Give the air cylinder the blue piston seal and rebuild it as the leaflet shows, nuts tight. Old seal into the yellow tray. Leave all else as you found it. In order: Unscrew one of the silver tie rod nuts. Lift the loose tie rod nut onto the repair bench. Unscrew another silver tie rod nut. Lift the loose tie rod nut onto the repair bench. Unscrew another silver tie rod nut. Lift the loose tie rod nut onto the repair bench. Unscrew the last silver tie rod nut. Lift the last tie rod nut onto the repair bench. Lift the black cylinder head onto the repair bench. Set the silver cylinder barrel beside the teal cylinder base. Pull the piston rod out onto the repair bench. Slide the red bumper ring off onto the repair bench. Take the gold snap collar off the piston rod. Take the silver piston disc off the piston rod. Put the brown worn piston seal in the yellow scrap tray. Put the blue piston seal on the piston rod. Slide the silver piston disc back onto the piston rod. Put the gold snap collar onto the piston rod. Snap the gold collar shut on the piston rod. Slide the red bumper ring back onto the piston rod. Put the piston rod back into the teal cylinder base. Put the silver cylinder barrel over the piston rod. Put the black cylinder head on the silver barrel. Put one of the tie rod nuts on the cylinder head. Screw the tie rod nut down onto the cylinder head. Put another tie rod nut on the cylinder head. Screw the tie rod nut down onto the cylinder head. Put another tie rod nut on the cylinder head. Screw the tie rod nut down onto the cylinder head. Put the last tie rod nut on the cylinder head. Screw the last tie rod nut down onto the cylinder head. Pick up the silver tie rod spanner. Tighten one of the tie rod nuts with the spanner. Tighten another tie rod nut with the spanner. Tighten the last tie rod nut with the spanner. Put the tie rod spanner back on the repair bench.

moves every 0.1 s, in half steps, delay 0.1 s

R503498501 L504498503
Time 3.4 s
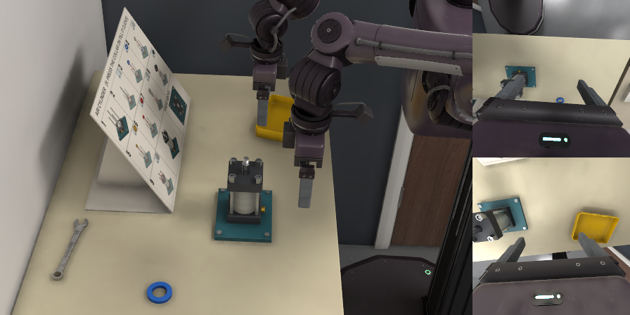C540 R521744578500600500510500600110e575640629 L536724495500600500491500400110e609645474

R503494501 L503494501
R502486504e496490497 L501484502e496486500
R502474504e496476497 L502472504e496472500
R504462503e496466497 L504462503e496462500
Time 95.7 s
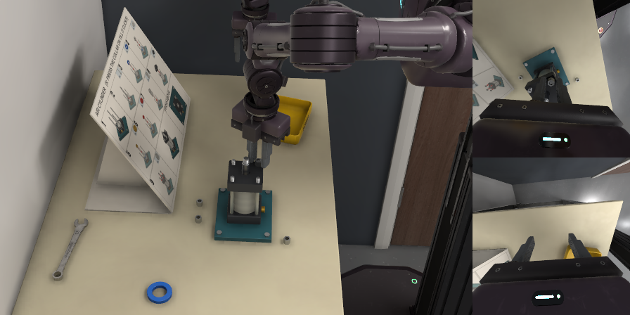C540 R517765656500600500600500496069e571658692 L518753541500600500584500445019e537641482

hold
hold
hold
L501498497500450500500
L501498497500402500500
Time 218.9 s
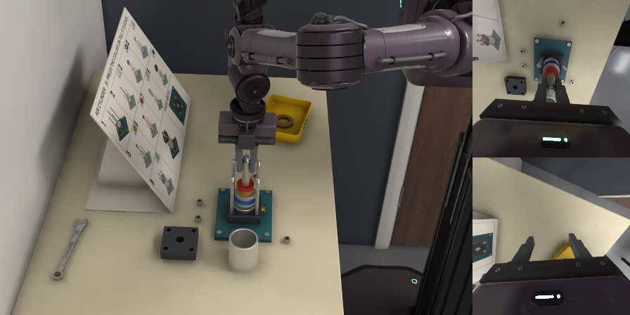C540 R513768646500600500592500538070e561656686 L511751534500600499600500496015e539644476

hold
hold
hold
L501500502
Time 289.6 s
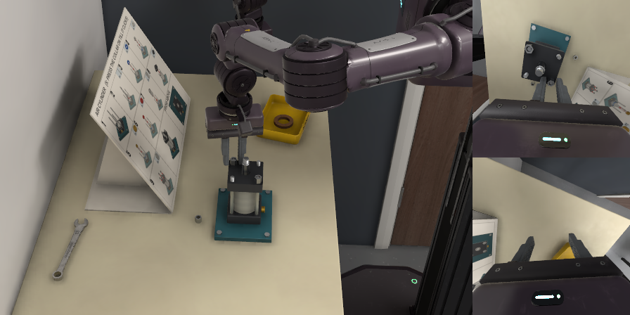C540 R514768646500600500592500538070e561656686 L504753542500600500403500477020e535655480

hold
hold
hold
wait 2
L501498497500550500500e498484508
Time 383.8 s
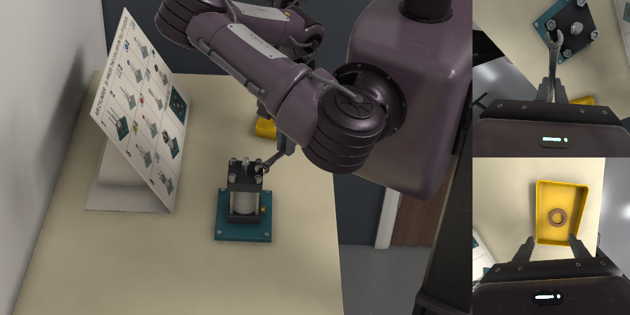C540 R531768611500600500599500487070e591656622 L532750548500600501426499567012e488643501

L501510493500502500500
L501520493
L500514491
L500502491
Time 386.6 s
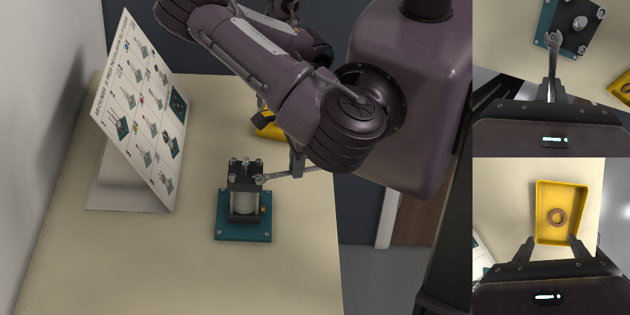C540 R531768611500600500599500487070e592656622 L536753533500600501481499598013e488638499

L505500466498540501500
L502500465498540501500
L499500464496542502500
L498500462496542500500
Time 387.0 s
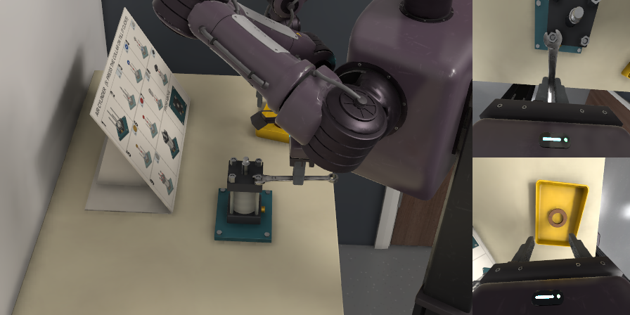C540 R531768611500600500599500487070e591656622 L537753528500600502507498600013e488636498

L496500463496542502500
L494500463496542502500e503482494
L491500462496542502500e502482492
L488500461496542502500e498484488
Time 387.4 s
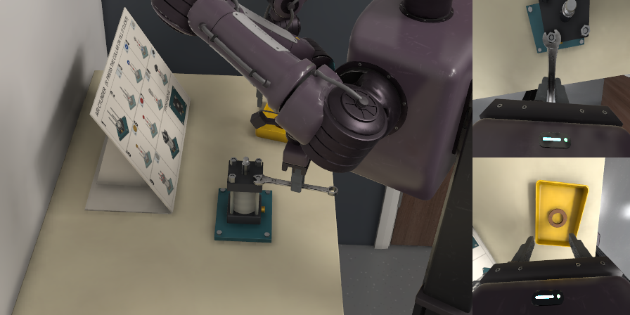C540 R531768611500600500599500487070e591656622 L536753523500600502534498594013e487633496

L485500463496542502500e498486488
L483500464496542502500e498486488
L480500463495542503500e499484489
L478500462495542503500e500484487
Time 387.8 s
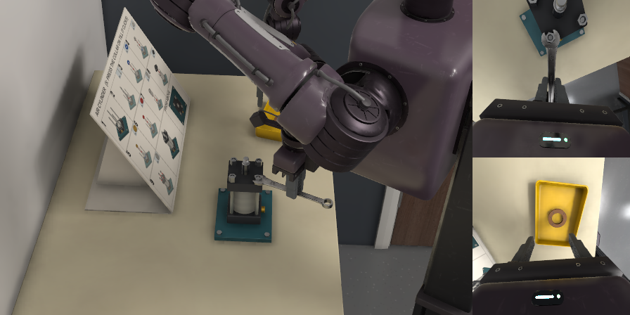C540 R531768611500600500599500487070e591656622 L534753518501600503558497581014e486630493

L477500465495540503500
L481500472496528505500
hold
hold
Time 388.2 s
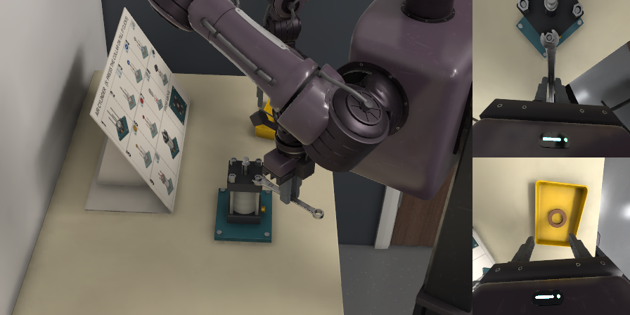C540 R531768611500600500599500487070e591656622 L532753515501600502575497566014e486628490

hold
L494500489496496505500
L499500494495484503500
L504500500496480502500
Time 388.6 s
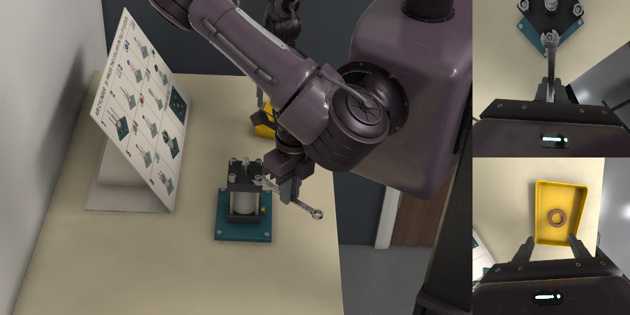C540 R531768611500600500599500487070e591656622 L532753515501600502574498567014e486628490

L511502503498480501500
L521500500500484500500
L527496490
L519480490
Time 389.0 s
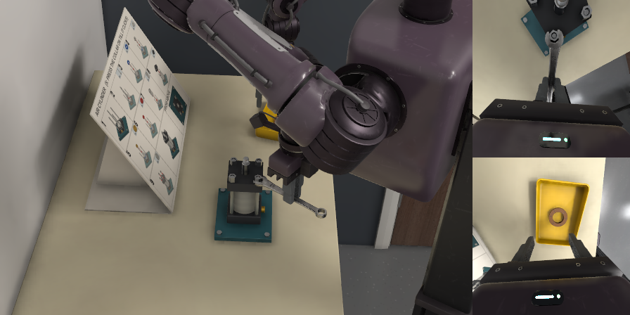C540 R530768611500600500599500487070e591656622 L534753515500600500564500577012e487630493

L503462494500502500500
L476448490500516500500e494450446
L449446480500532500500
L422464476500534500500
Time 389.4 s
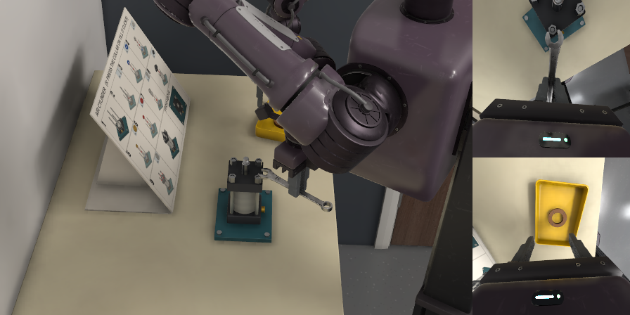C540 R531768611500600500599500487070e592656622 L534745514500600500568500573012e487624488

L402488477500530500500
L395506481500526500500e457520405
L394514484501524502500e448552406
L394522484501522502500e452568410
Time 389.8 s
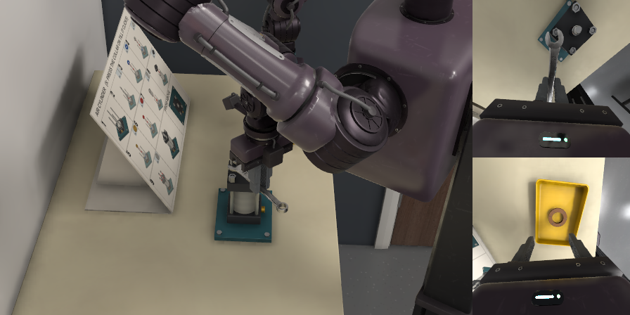C540 R531768611500600500599500487070e591656622 L514742510500600501583499556012e480621466

L394526484501520502500e463572418
L396528483498518501500e471574429
L398530486499518503500e479572443
L399534488501520502500e486564457
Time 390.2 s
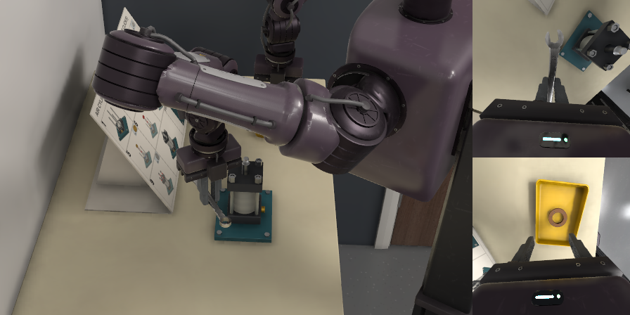C540 R531768611500600500599500487070e592656622 L490747506501600500591499542012e471636447

L400536490501520502500e491556471
L399536493501518502500e493546488
L400538492501518502500e494536506
L401540493501518502500e493536513
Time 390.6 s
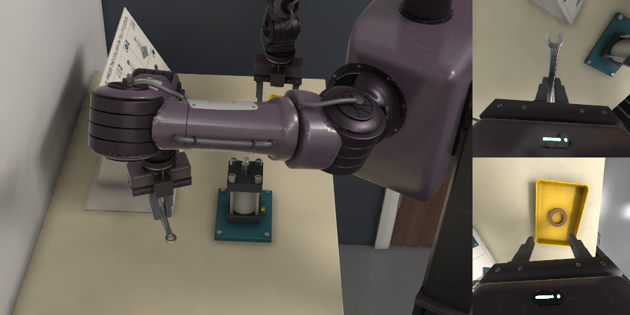C540 R531768611500600500599500487070e592656622 L467756504500600500596500529012e469649440

L402542495501518502500e493534529
L404544499501520502500e493528542
L404544503501522502500e493530556
L406548507501524502500e495546559
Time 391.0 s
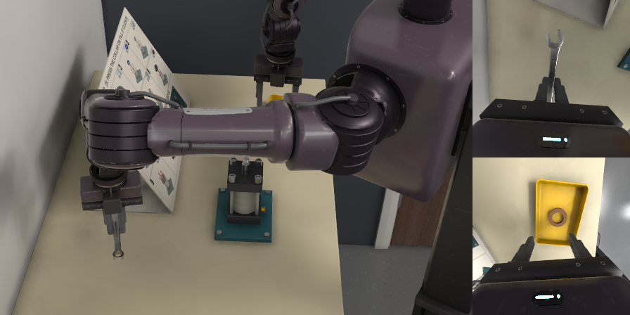C540 R531768611500600500599500487070e592656622 L445766503500600500599500515012e468655444

L411552511501526502500e499564566
L428556518501530502500e505566577
L448554525501532502500e512558587
L475544520501522502500
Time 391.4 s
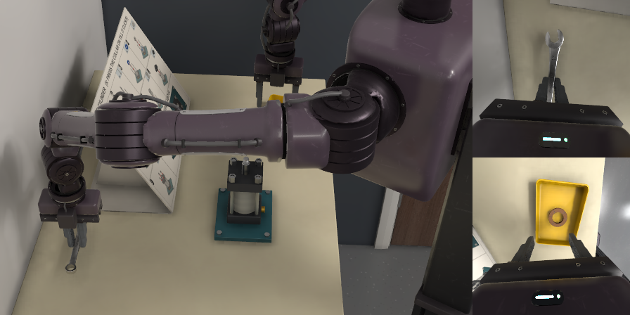C540 R530767611500600500599500487070e592656622 L425778506501600501600499495012e467667458

L496530509501508502518
L503514501
hold
hold
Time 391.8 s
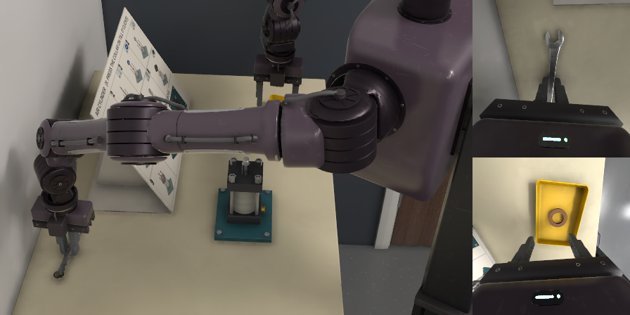C540 R531768611500600500599500487070e592656622 L421785508500600501599500485015e469673466

hold
hold
hold
L504498498
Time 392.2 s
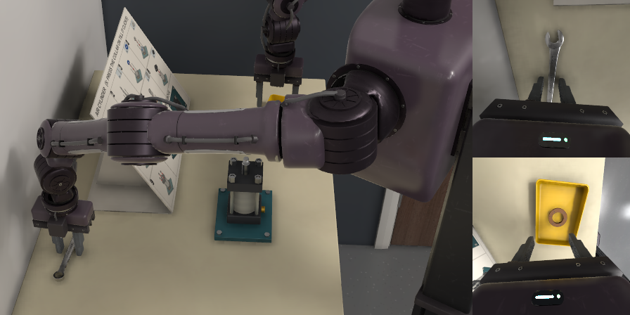C540 R531768611500600500599500487070e592656622 L421785509500600501599500485030e469673466

hold
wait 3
L505498497
hold
L504498498
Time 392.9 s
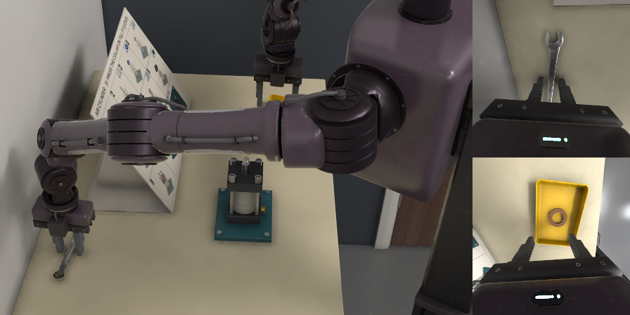C540 R531768611500600500599500487070e592656622 L422785509500600501599500485030e469673466

hold
hold
L505470497
L510442497
L524426494
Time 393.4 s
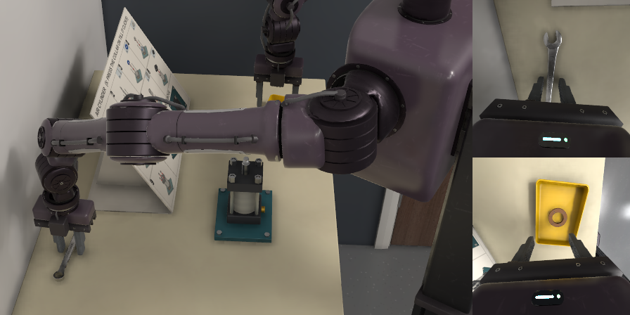C540 R531768611500600500599500487070e592656622 L422783509500600501599500485030e469672465

L543424491
L545428492
L539440493
L525466496
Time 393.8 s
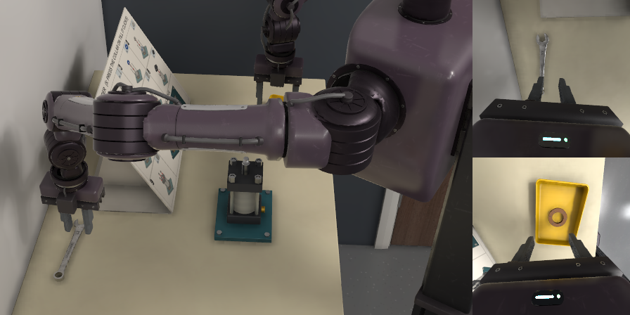C540 R531767611500600500599500487070e592656622 L429767508499600501599501485030e467660453

hold
L502500499
hold
hold
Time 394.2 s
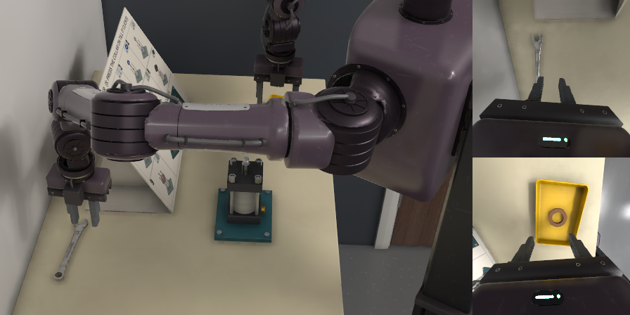C540 R531768611500600500599500487070e592656622 L432763507500600501599500485030e467657451

hold
hold
hold
hold
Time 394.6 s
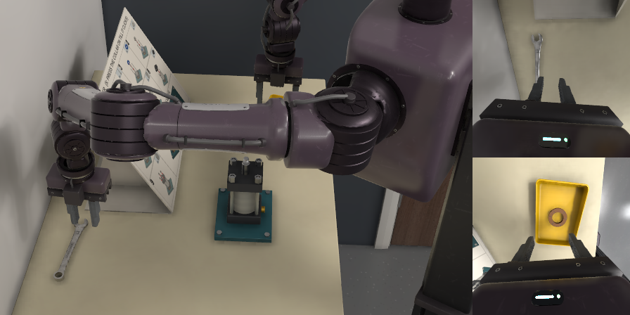C540 R531768611500600500599500487070e592656622 L432763507500600501599500485030e467657451

hold
hold
hold
hold
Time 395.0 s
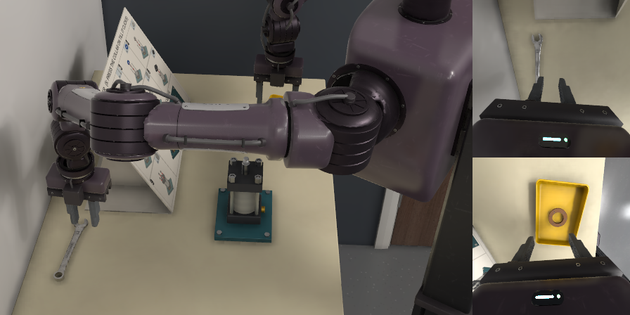C540 R531768611500600500599500487070e592656622 L432763507500600501599500485030e467657451

hold
hold
hold
hold
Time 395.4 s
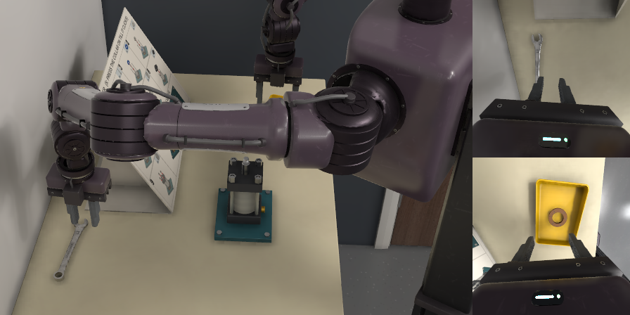C540 R531768611500600500599500487070e592656622 L432763507500600501599500485030e467657451

done
